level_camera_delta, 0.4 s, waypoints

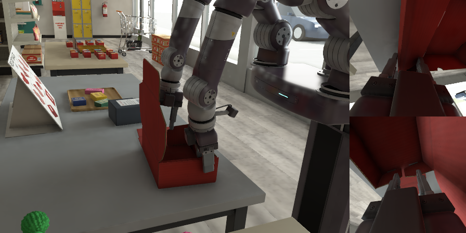R -23 389 979, -12 99 -3, -98 -12 -16, 46. L 100 408 773, 14 95 27, -25 -23 94, 54. Base. Camera 472, 1 34 94, 100 -4 0

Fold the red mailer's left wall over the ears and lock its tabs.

R499508501499500501499 L495529486475500490499 B500500500
